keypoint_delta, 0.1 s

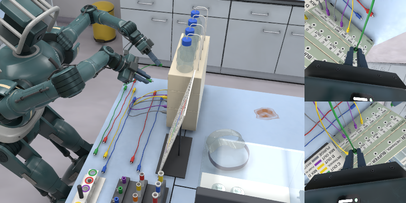R -24 842 1173, 77 63 12, 25 -47 85, 12. L 26 894 1378, 65 64 -41, 9 47 88, 12. Base. Camera 1048, 0 64 77, 100 0 0

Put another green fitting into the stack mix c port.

R523513500504492520497503499 L521531495495492477495502499 B500500500
